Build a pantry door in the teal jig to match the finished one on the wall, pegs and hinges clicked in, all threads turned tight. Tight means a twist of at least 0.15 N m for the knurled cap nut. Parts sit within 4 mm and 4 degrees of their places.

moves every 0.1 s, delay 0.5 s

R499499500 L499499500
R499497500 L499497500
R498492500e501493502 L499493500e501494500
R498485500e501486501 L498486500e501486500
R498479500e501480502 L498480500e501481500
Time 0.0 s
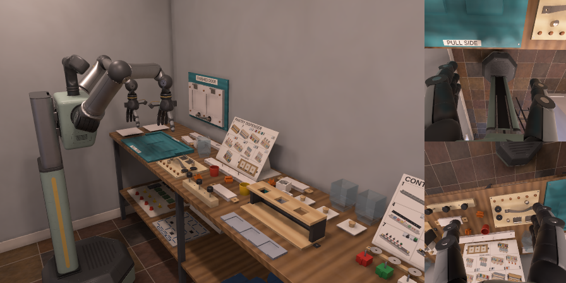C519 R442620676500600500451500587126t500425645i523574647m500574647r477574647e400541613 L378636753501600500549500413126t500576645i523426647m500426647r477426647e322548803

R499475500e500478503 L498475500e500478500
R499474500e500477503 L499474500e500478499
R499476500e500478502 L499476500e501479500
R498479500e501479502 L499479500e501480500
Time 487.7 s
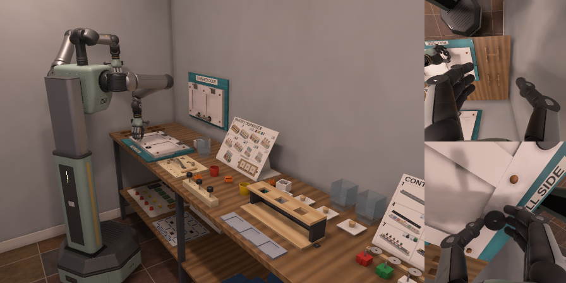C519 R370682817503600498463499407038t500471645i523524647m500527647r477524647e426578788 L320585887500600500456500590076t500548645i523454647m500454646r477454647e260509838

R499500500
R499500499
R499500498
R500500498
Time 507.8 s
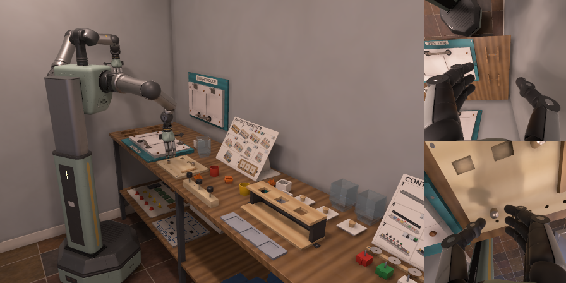C519 R435680722502600494535494406035t500473645i523525647m500525647r477525647e423571664 L320585887500600500456500590076t500548645i523454647m500454646r477454647e261509838

R499506499
hold
hold
hold
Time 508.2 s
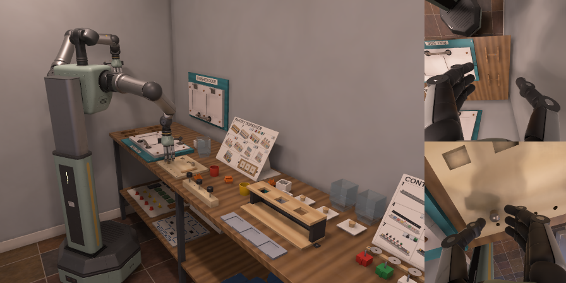C519 R434687722502600494535494406035t500473645i523525647m500525647r477525647e425572665 L320585887500600500456500590076t500548645i523454647m500454646r477454647e261509838

R499499500t500503500i500496500m500495500r500496500
Rt500507500i500492500m500492500r500493500
Rt500510500i500494500m500494500r500489500
Rt500505500i500494500m500493500r500494500
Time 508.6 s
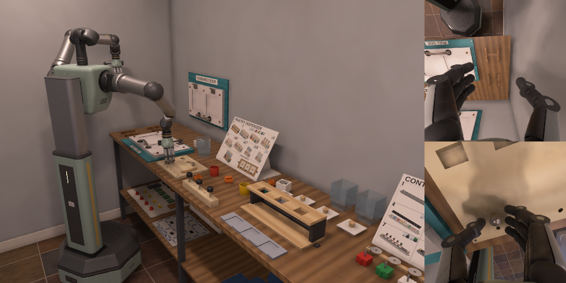C519 R434689722502600494535494407035t500473645i523525647m500525647r477525647e426572667 L320585887500600500456500590076t500548645i523454647m500454646r477454647e261509838

Rt500505500i500495500m500494500r500494500
Rt500503499i500498499m500497499r500498499
Rt500512495i500494497m500493497r500494497
Rt500521491i500490496m500489495r500490496
Rt500524488i500488495m500485494r500488495
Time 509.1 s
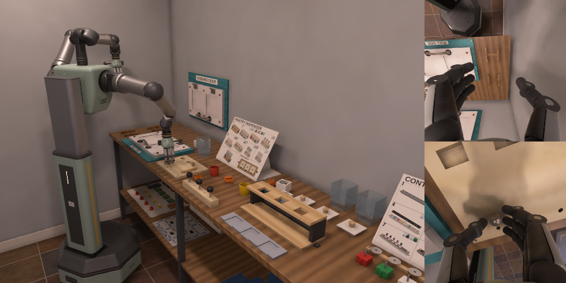C519 R434689722502600494535494406024t500478645i523519647m500520647r477519647e427572667 L320585887500600500456500590076t500548645i523454647m500454646r477454647e261509838

Rt500520490i500491497m500482493r500491497
R499494499t500516492i500494498m500477491r500494498
R499484499t500512495i500498500m500474490r500498500
R497475500500499500500t500510497i500500501m500476492r500500501e491498491
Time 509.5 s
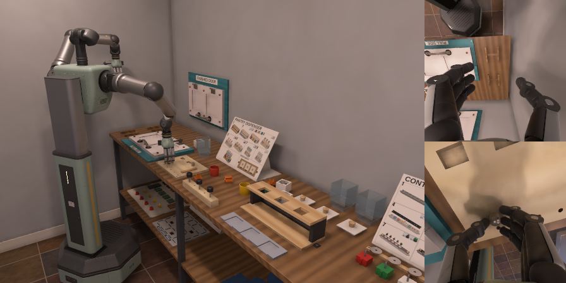C519 R434689722502600494535494406017t500482645i523515646m500517647r477514646e426572667 L320585887500600500456500590076t500548645i523454647m500454646r477454647e261509838

R496470503500497500500t500508497i500502501m500480493r500502501e492499493
R492474509500494500500t500506498i500503501m500482494r500503501
R486484518500488500500t500503499i500505502m500485495r500505502
R480493529500482500500t500501500i500505502m500486496r500505502
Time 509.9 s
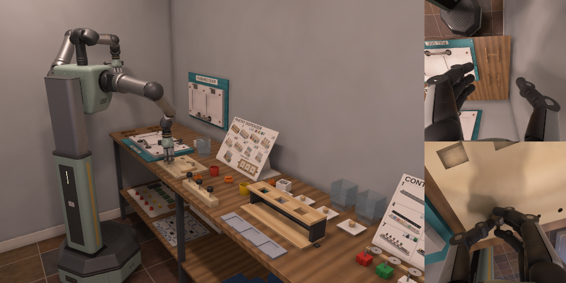C519 R434688722502600494535494407014t500491641i523503642m500522648r477502642e425572665 L320585887500600500456500590076t500548645i523454647m500454646r477454647e261509838

R475497537499476500500t500499500i500505502m500488496r500505502
R470498543499472500500i500504502m500490497r500504502
R469498544500472500500
R468497544501471500500t500505499m500489497
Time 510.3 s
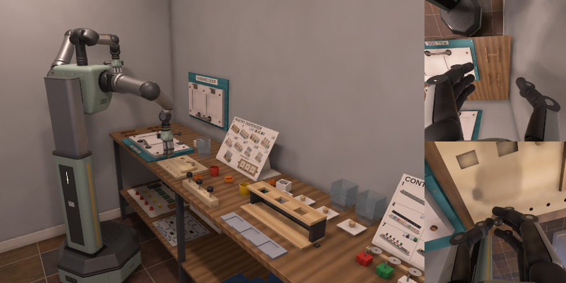C519 R432677724503600495539494408015t500489643i523504643m500522648r477503643e423571663 L320585887500600500456500590076t500548645i523454647m500454646r477454647e261509838

R468497543501471500500t500509497i500498499m500488496r500498499
R468497544500471500500t500510497e523502583
R469498544500472500500t500509497e514500585
R470497544500472500500t500507498m500490497e505500581
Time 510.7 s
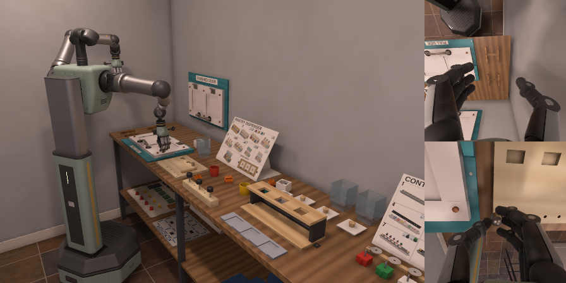C519 R422676739504600495568493427017t500484644i523510645m500518647r477509645e437572680 L320585887500600500456500590076t500548645i523454647m500454646r477454647e261509838

R468498544500471500500t500505498i500501500m500490497r500501500e498503577
R468497545501470500500t500504499i500502501m500491497r500502501e490500573
R468498544501471500500t500503499e485494569
R469497543500471500500t500502499i500502501m500492497r500502501e480491564
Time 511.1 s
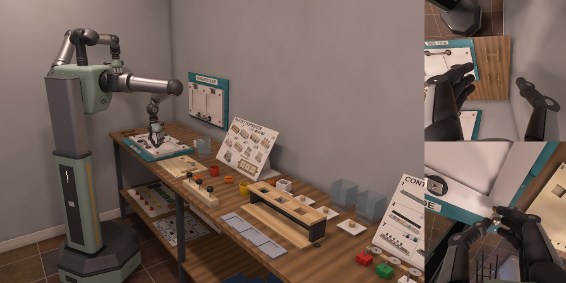C519 R409675759506600498592494462016t500484645i523510645m500518647r477509645e449574711 L320585887500600500456500590076t500548645i523454647m500454646r477454647e261509838

R470497544500471500500e478493556
R469498544501472500500m500493498e475497549
R470498543501472500500t500505498m500492497e473490546
R473499539500474500500t500508497i500499499m500491497r500499499e472487542
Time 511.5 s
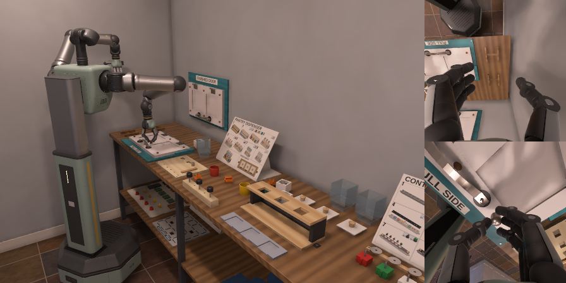C519 R396674779507600501600493505016t500484645i523510645m500518648r477509645e449574746 L320585887500600500456500590076t500548645i523454647m500454646r477454647e261509838

R477501532500479500500t500509497i500498499m500490497r500498499e477492530
R483504523501485501500t500510497e485500519
R491507512501491501500t500511496i500498499m500488496r500497499
R497507505501496500500t500509497i500498500r500498500
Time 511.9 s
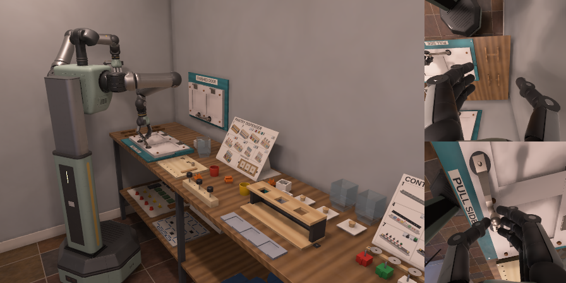C519 R383674799506600503588493547017t500483645i523511646m500517647r477510646e439571771 L320585887500600500456500590076t500548645i523454647m500454646r477454647e260509838

R499505500500499500500t500507497i500499500m500489496r500499500
Rt500505498i500501501m500490497r500501501
Rt500503499i500502501m500491497r500503501
Rt500502499i500503501m500492497
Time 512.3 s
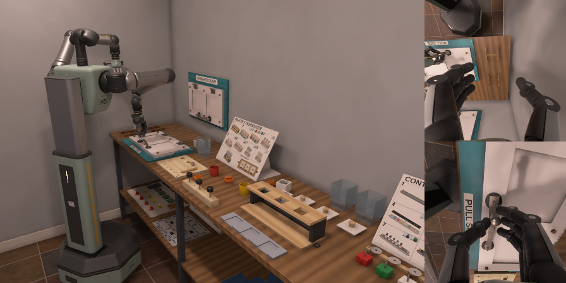C519 R373675814505600505568493573016t500484645i523510645m500518647r477509645e429568785 L319586888500600500456500590076t500548645i523454647m500454646r477454647e260509838

Rt500502500i500503501m500493498r500503501
Rt500502500
R501499498t500504498i500501500m500492497r500501500
Rt500505498m500492498
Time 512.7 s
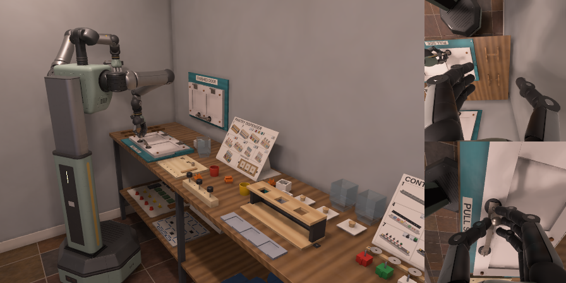C519 R372677815504600505566493575016t500484645i523509645m500518647r477508645e428569787 L320585887500600500456500590076t500548645i523454647m500454646r477454647e260508838

Rt500504498m500494498
Rt500505498m500492498
Rt500508497i500498499m500490497r500498499
Rt500510496i500497499r500497499
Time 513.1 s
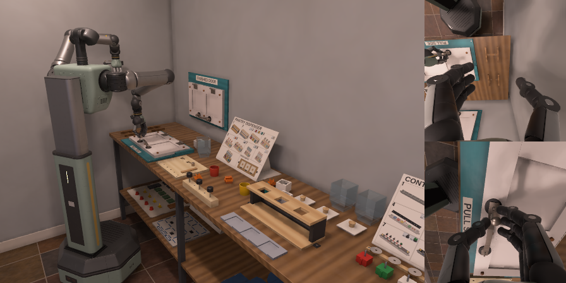C519 R372677815504600505566493575017t500482646i523512646m500517647r477511646e428569786 L320585887500600500456500590076t500548645i523454647m500454646r477454647e260508838

R495501502t500511496i500497499m500489496
R492503504499499501500
R493503503t500509497
R497503501t500507498m500490497
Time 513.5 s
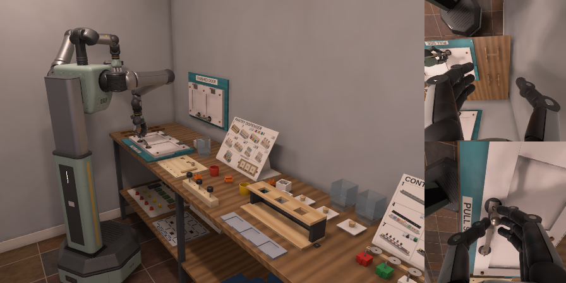C519 R372677815504600505566493575017t500483645i523512646m500517647r477511646e428569786 L320585887500600500456500590076t500548645i523454647m500454646r477454647e260508838

R499502500t500505499i500501501r500501501
R500502499t500504499m500491497
Rt500503499i500502501r500502501
R500501499t500502499i500502500m500492497
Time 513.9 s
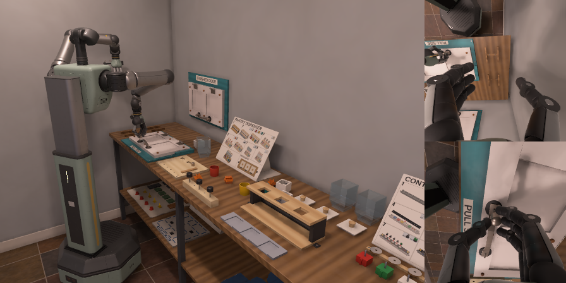C519 R371678816504600505565494575016t500485644i523509645m500518648r477508645e427570788 L320585887500600500456500590076t500548645i523454647m500454646r477454647e260508838

R500501499m500493498r500502501
Rt500501499i500502500
Rt500502499
R500500499t500504499m500493498
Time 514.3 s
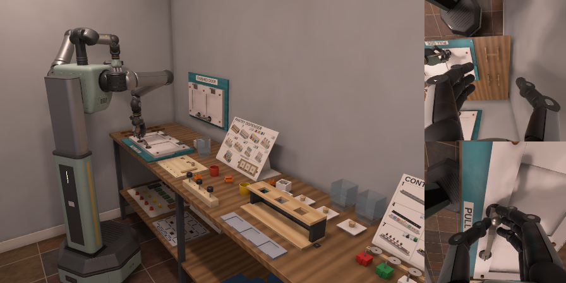C519 R370679817503600504565495576016t500484645i523510645m500518648r477509645e426571788 L320585887500600500456500590076t500548645i523454647m500454646r477454647e260508838

R499500500t500507498i500499500m500492498r500499499
R498500500t500509497i500497500m500491497r500498499
R498500499
R500500498t500507498i500499500m500492498
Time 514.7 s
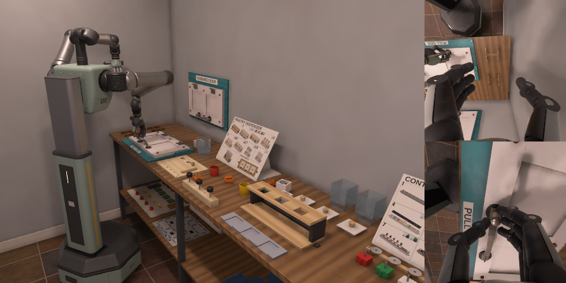C519 R370680816503600504565495576017t500483645i523512645m500517647r477511646e426571788 L320585887500600500456500590076t500548645i523454647m500454646r477454647e260508838

R501500498t500504499i500501500r500501500
R501500498t500503499m500493498
R500500499t500502499i500502500r500502500
Rm500493498r500502501
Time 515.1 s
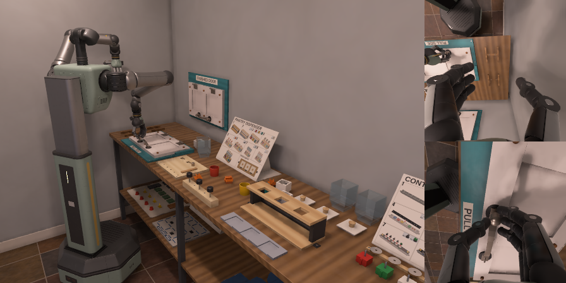C519 R370680817503600504565495576016t500483645i523512646m500517648r477510646e426572789 L320585887500600500456500590076t500548645i523454647m500454646r477454647e260508838

R499500500t500502500i500502501m500494498
R499501499t500503499
Rt500504499i500500501m500493498
Rt500504499m500494498
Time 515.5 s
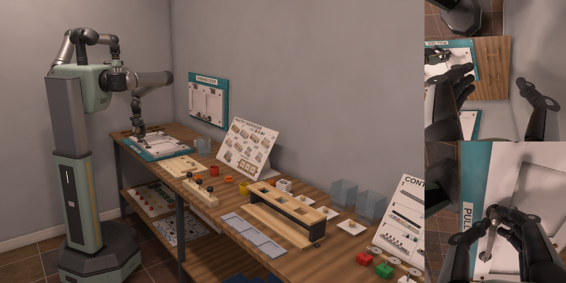C519 R370680816503600504565495576017t500484645i523511646m500518648r477510646e426572788 L320585887500600500456500590076t500548645i523454647m500454646r477454647e260508838

Rt500503499
Rm500495498
Ri500490496r500491496
Ri500486494r500486494
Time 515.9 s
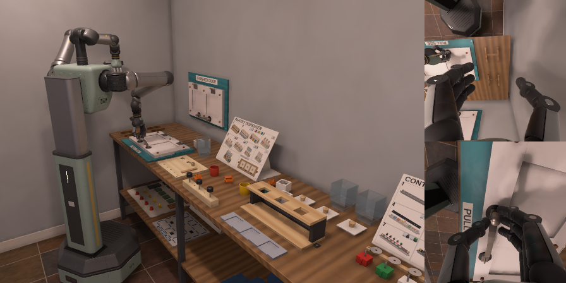C519 R370681816503600504565495576017t500482646i523513646m500517648r477512646e426572788 L320585887500600500456500590076t500548645i523454647m500454646r477454647e260508838

Ri500486493r500486493
Ri500488493r500487493
Ri500491494r500491494
Ri500493494r500493494
Ri500495495r500496495
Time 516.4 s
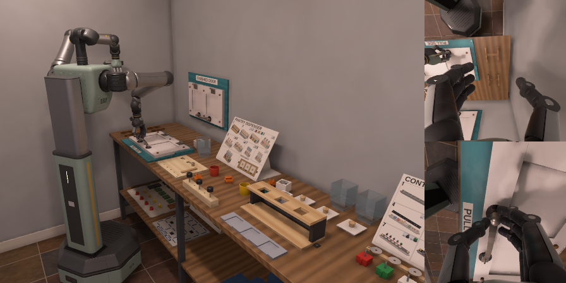C519 R370681816503600504565495576017t500482646i523511646m500517648r477510646e426572788 L320585887500600500456500590076t500548645i523454647m500454646r477454647e260508838

hold
hold
hold
R500501500498500502500
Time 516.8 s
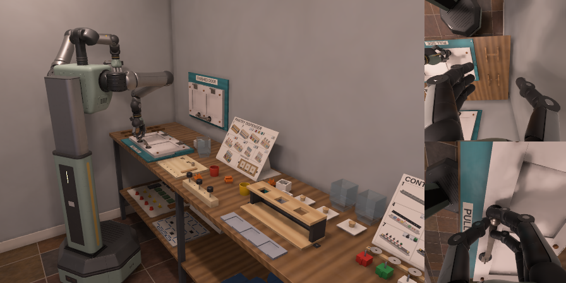C519 R370681816503600504565495576017t500482646i523495638m500517647r477494638e426572788 L320585887500600500456500590076t500548645i523454647m500454646r477454647e260508838

R501503501496502503500
R501502500497510503500
R500500500499520501500
R500500500500535500500
R500500500500547500500
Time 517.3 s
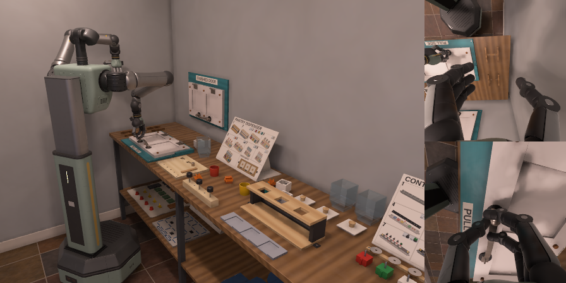C519 R370681816503600504565495576017t500483645i523490633m500517647r477490633e426572788 L320585887500600500456500590076t500548645i523454647m500454646r477454647e260508838

R500500500500553500500
R500500500500553500500
R500500499500553500500
R500500499500553500500e501507498
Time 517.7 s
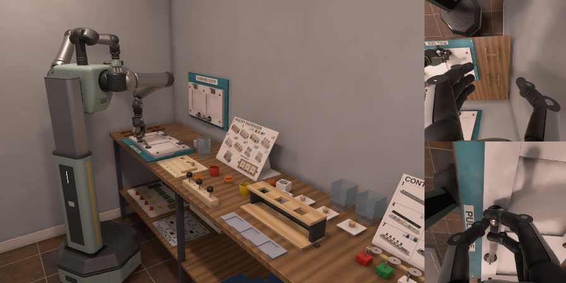C519 R370682817500600500576500565017t500482646i523490633m500517647r477490633e427574787 L320585887500600500456500590076t500548645i523454647m500454646r477454647e260508838

R500500500500553500500
R500500499499552500500e499497502
R500500499499552500500
R500499499500553500500e500503499
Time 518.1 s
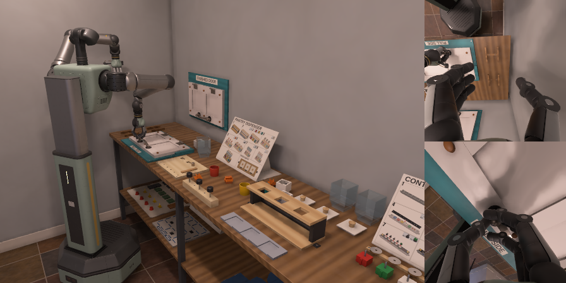C519 R370682817500600500600500496017t500482646i523490633m500517647r477490633e428578785 L320585887500600500456500590076t500548645i523454647m500454646r477454647e260508838

R499499499500553500500e500497501
R499499499500553500500e498495503
R499499499500553500500
R499500499500553500500e500502500
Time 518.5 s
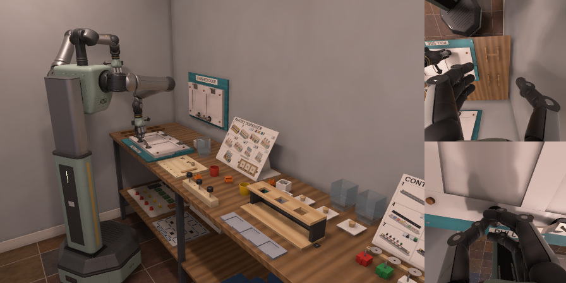C519 R370682817500600500560500420017t500482646i523490633m500517647r477490633e428580785 L320585887500600500456500590076t500548645i523454647m500454646r477454647e260509838

R500500499499553500500e499497502
R499499499499553500500
R499499500500553500500e500505499
R500500499500554500500e500496501
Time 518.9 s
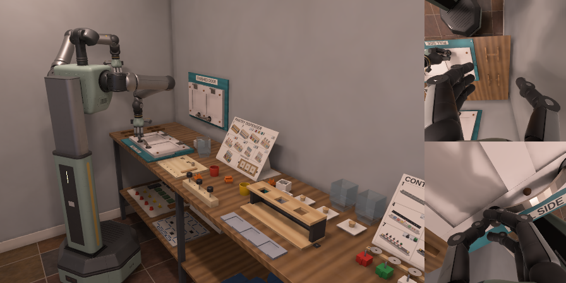C519 R370682817500600500495500400017t500482646i523490633m500517647r477490633e428579785 L320585887500600500456500590076t500548645i523454647m500454646r477454647e260509838

R500499499500553500500
R500499500500552500500
R499500499500553500500e500498501
R500499499500553500500
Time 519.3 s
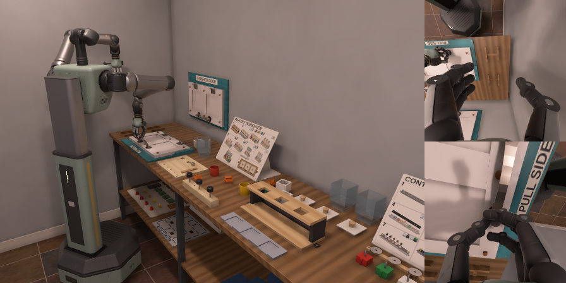C519 R370682817500600500426500433017t500482646i523490633m500517647r477490633e428580785 L320585887500600500456500590076t500548645i523454647m500454646r477454647e260509838

R500499499500553500500e499503500
R499500499500553500500e499500501
R499499499500553500500e499496502
R499499499500553500500
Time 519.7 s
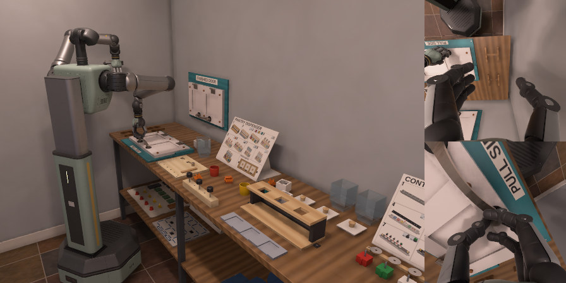C519 R370682817500600500401500516017t500482646i523490633m500517647r477490633e428580785 L320585887500600500456500590076t500548645i523454647m500454646r477454647e260509838

R499499499500553500500e501507498
R500499499500551501500
R500499500500540501500
R500499500500528500500
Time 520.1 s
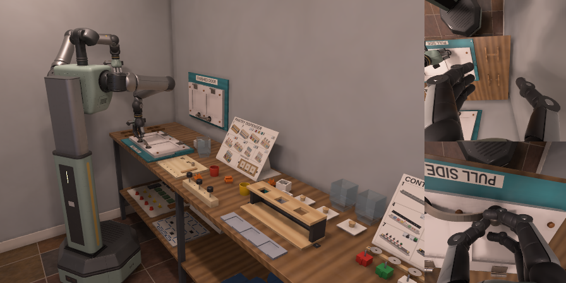C519 R370682817500600500435500576017t500482646i523490633m500517647r477490633e428580785 L320585887500600500456500590076t500548645i523454647m500454646r477454647e260509838

R500499500500515499500
hold
hold
Rt500489500i500498496m500508500r500497496
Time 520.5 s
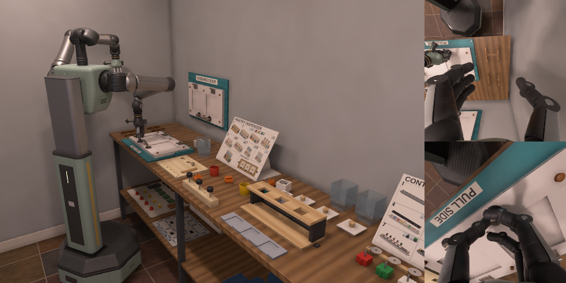C519 R370682817500600500515500599017t500482646i523490633m500517647r477490633e429583783 L320585887500600500456500590076t500548645i523454647m500454646r477454647e260509838

Rt500487499
R499500499t500488498i500498496m500508499r500498496
Rt500492499i500498496m500506500r500498496
Rt500499500m500502500r500499497
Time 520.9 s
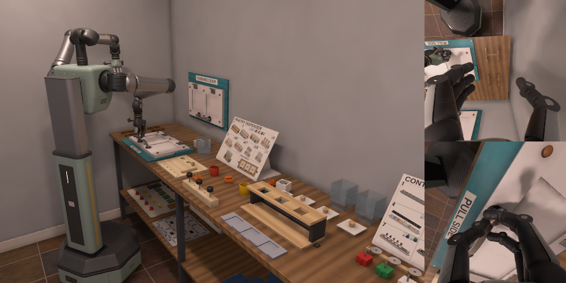C519 R370682817500600500533500594017t500482646i523490633m500516647r477490633e429584784 L320585887500600500456500590076t500548645i523454647m500454646r477454647e260509838

Rt500503500
Rm500499500
Rt500504500
hold
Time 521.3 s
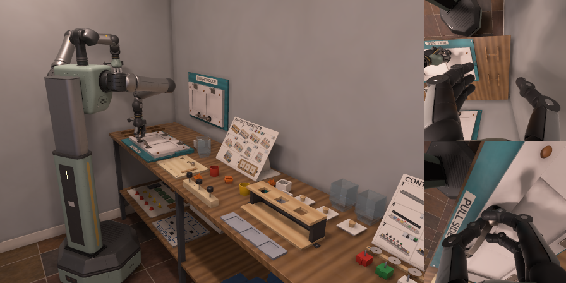C519 R370682817500600500533499594033t500472645i523488629m500523647r477488629e429584784 L320585887500600500456500590076t500548645i523454647m500454646r477454647e260509838

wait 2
R500495499500492500500
R500491499500482500500e500490502
R499493499500467500500e500488503
R499497499500454500500e500489503
R499499499500448500500
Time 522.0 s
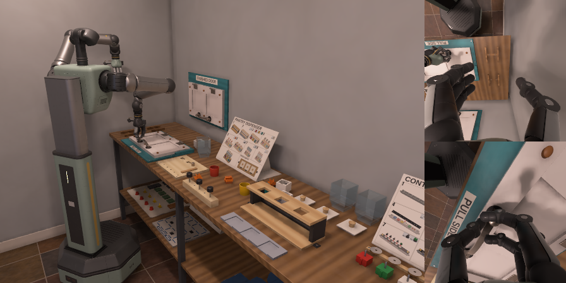C519 R370682817500600500533500594033t500474645i523487626m500525647r477487626e429584784 L320585887500600500456500590076t500548645i523454647m500454646r477454647e260509838

R500499499500447500500
R499499499500447500500e499491503
R500499499500446500500
R499499499500446500500
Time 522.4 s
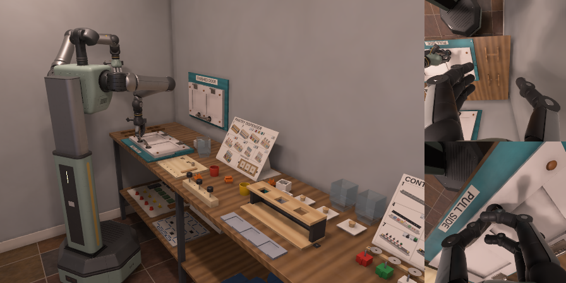C519 R370680817500600500497500600033t500474645i523487626m500525647r477487626e429579785 L320585887500600500456500590076t500548645i523454647m500454646r477454647e260509838

R500500499501447500500e498490503
R500499499501447500500
R500499499500446500500
R499499499500446500500e496489506
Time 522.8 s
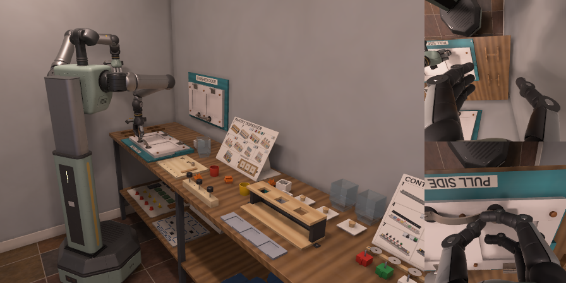C519 R370680817500600500434500575033t500474645i523487626m500525647r477487626e428577786 L320585887500600500456500590076t500548645i523454647m500454646r477454647e260509838

R499499499500446500500
R500499499500447500500
R500500499500447500500e495489505
R499500499501447500500
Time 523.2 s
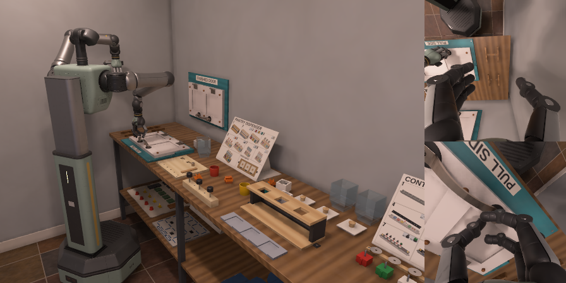C519 R370680817500600501400500494033t500474645i523487626m500525647r477487626e427572787 L320585887500600500456500590076t500548645i523454647m500454646r477454647e260509838

R499499499501446500500
R500499498500446500500
R500499499500447500500
R500499499501447500500e500498500
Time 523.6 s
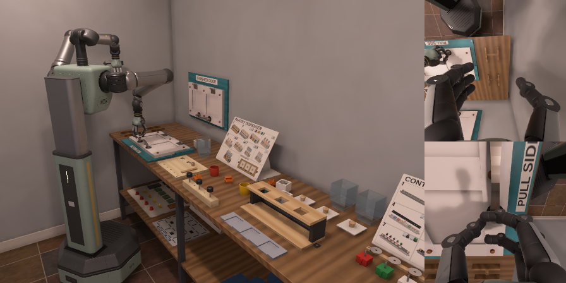C519 R370680817500600500435500424033t500474645i523487626m500525647r477487626e425567789 L320585887500600500456500590076t500548645i523454647m500454646r477454647e260509838

R499499499501447500500
R500500498500446500500e500501500
R500500499500447500500e500503500
R500499499500447500500
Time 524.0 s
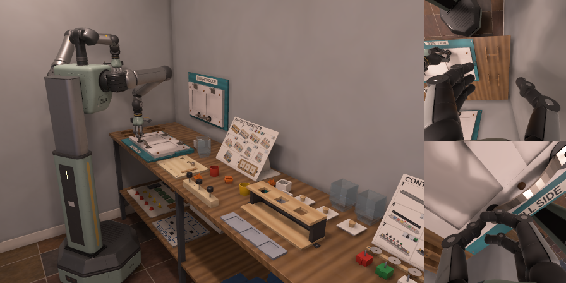C519 R370680817500600500510500401033t500474645i523487626m500525647r477487626e423563791 L320585887500600500456500590076t500548645i523454647m500454646r477454647e260508838

R499499500501446500500e500502500
R499499499501446500500
R500499498500447500500
R500499499500447500500
